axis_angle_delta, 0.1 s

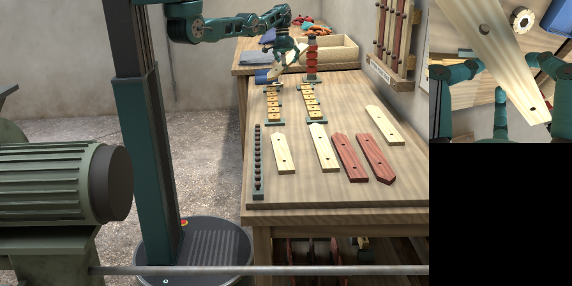R 441 532 910, 15 41 -90, 18 88 43, 57, tips 0 -31 152, 40 23 153, -28 16 152. Base. Camera 347 -1400 1401, -13 90 -42, 99 11 -9

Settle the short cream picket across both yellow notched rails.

position: 0.5 -1.6 -0.1; rotation: -0.35 -0.18 0.92 15.2; gripper: 4.2; thumb: 0.1 0.4 -0.1; index: -1.5 -1.0 -0.4; middle: 0.9 0.2 -0.2
base: 0.0 0.0 0.0
